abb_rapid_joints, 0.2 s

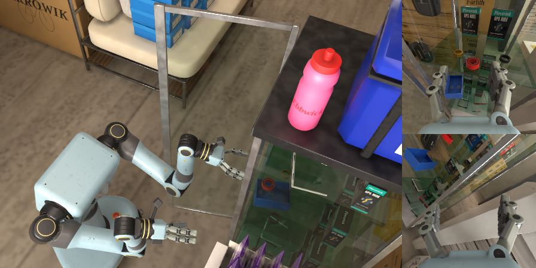R joints 81 -22 119 8 -111 120, 618 -48 354, 83 49 -27, 50 -45 74, 104. L joints 88 -7 109 159 103 -3, 686 261 382, 93 23 -28, 24 -97 -1, 79. Torso joints 115. Camera 821 -520 1629, -22 54 -81, 90 43 4
T_ROB_R: MoveAbsJ [80.9,-22.2,119.4,7.7,-110.7,120.0], vmax, fine, tool0;
T_ROB_R: g_MoveTo 104.0;
T_ROB_L: MoveAbsJ [87.6,-7.3,109.1,158.6,103.4,-2.5], vmax, fine, tool0;
T_ROB_L: g_MoveTo 78.9;
Set_torso [115.0];

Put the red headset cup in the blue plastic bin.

T_ROB_R: MoveAbsJ [80.8,-22.1,119.3,7.9,-110.6,120.1], vmax, fine, tool0;
T_ROB_L: MoveAbsJ [88.9,-8.3,105.0,155.7,103.6,0.2], vmax, fine, tool0;
